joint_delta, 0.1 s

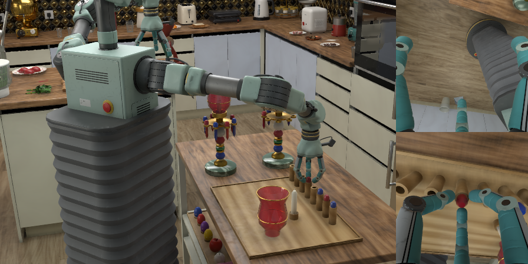R joints 71 88 -98 90 -111 74 -44, 332 -603 84, 0 0 -100, -90 -43 0, 25, tips 0 -20 147, 18 10 147, -18 10 147. L joints 117 33 -86 103 -109 127 -61, 432 135 449, 0 0 -100, 0 -100 0, 142, tips 0 82 147, 71 -41 147, -71 -41 147. Torso joints 494. Base. Camera -1265 -1237 883, 77 53 -34, 55 -83 -4

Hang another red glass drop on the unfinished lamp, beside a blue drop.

R500499501499500501500500t500500500i500500500m500499500 B500500500
